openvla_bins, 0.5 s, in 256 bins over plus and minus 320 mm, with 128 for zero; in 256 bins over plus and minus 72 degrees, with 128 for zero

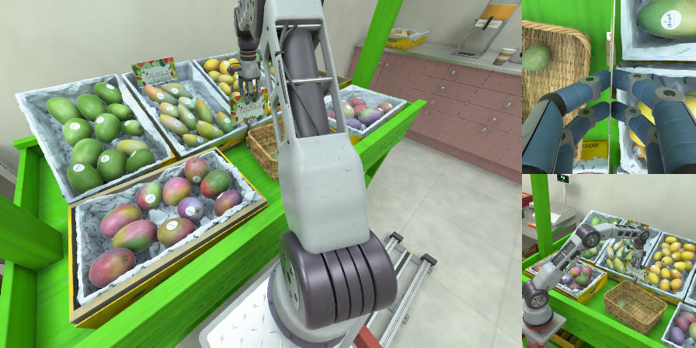R -46 -313 772, 0 71 71, -63 -55 55, 0, tips 19 -3 146, 18 7 146, -18 6 145, -18 -5 145. Base. Camera 572, 0 -70 -71

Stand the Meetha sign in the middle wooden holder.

128 139 139 128 128 128 1 128 128 128 128 128 128 128 128 128 128 128 128 128 128 128
